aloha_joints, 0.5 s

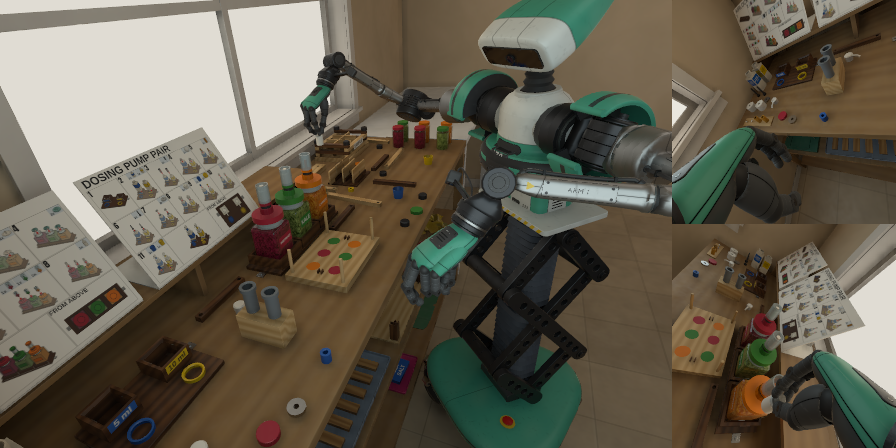R joints 48 73 -10 94 88 -90 -14, 472 -432 316, 0 0 -100, 91 42 0, 2, tips 14 38 125, 24 54 126, 6 57 125, -10 42 58, -22 41 53. L joints 114 84 -105 122 71 -65 42, 464 315 207, -1 0 -100, -100 1 1, 38, tips 15 -20 125, 24 -73 125, 7 -73 126, -10 -40 66, -21 -39 60. Torso joints 308. Base. Camera 735 817 670, -19 -85 -48, -96 27 -10
[1.991, 1.473, -1.837, 2.134, 1.238, -1.127, 0.736, 0.40, 0.015, -0.020, 0.125, 0.024, -0.073, 0.125, 0.007, -0.073, 0.126, -0.010, -0.040, 0.066, -0.021, -0.039, 0.060, 0.842, 1.274, -0.179, 1.632, 1.539, -1.569, -0.240, 0.02, 0.014, 0.038, 0.125, 0.024, 0.054, 0.126, 0.006, 0.057, 0.125, -0.010, 0.042, 0.058, -0.022, 0.041, 0.053, 0.308, 0.000, 0.000, 0.000]

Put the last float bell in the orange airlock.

[1.991, 1.476, -1.837, 2.137, 1.238, -1.127, 0.736, 0.40, 0.015, -0.020, 0.125, 0.024, -0.074, 0.126, 0.007, -0.073, 0.125, -0.010, -0.040, 0.066, -0.021, -0.039, 0.060, 1.159, 1.055, -0.401, 1.412, 1.347, -1.625, -0.281, 0.00, 0.016, 0.048, 0.122, 0.023, 0.049, 0.124, 0.006, 0.053, 0.123, -0.010, 0.042, 0.058, -0.021, 0.041, 0.054, 0.308, 0.000, 0.000, 0.000]
